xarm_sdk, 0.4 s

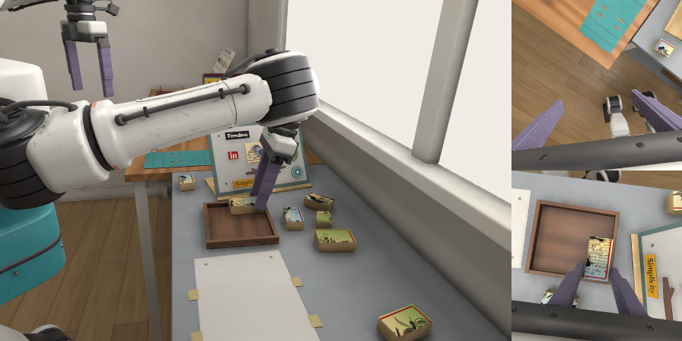R 506 -256 38, -20 19 -96, 72 70 -1, 52. L 428 227 244, 0 0 -100, 0 -100 0, 128. Base. Camera -113 -662 422, 77 51 -39, 56 -82 3
right.set_servo_cartesian([506.2, -256.0, 37.5, -179.6, -16.0, 134.1])
right.set_gripper_position(345)
left.set_servo_cartesian([427.5, 227.1, 243.9, 180.0, 0.0, 0.0])
left.set_gripper_position(850)
base.move(0.0, 0.0, 0.0)

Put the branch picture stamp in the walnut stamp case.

right.set_servo_cartesian([501.9, -296.2, 65.6, -180.3, -13.1, 150.0])
right.set_gripper_position(611)
base.move(-0.1, 0.0, 0.0)
